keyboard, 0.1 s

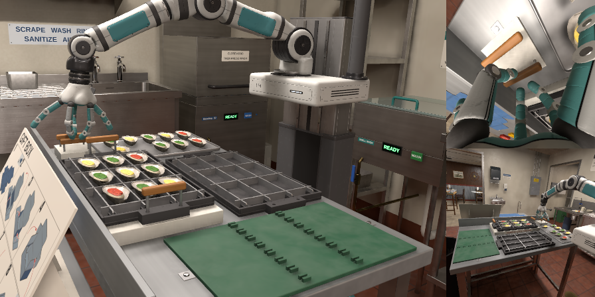R -429 300 1225, -10 99 -6, 51 0 -86, 29, tips 0 -23 146, 111 -36 129, 13 18 147, -13 18 147, -111 -36 130. Base. Camera 377, 1 26 96, 100 -3 0

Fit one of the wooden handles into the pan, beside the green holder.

> f5
